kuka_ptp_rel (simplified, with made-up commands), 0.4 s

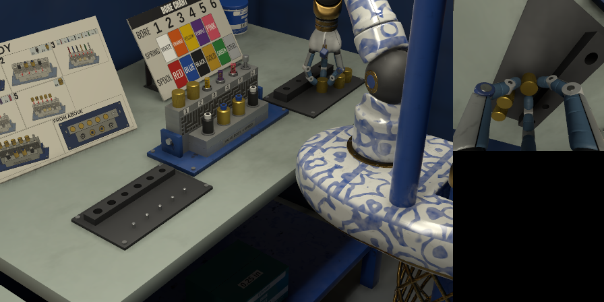R joints 28 43 -21 96 21 44 -58, 423 -339 46, 0 -1 -100, 100 0 0, 32, tips 0 -23 147, 22 13 146, -21 12 146. Torso joints 544. Base. Camera -531 1280 938, 54 -67 -52, -78 -62 -1

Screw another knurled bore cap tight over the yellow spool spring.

GRIP(12.6)
SET_thumb({thumb_x 0.0, thumb_y 3.4, thumb_z 0.0})
SET_index({index_x -3.8, index_y -2.8, index_z -0.7})
SET_middle({middle_x 5.5, middle_y -3.1, middle_z -0.8})
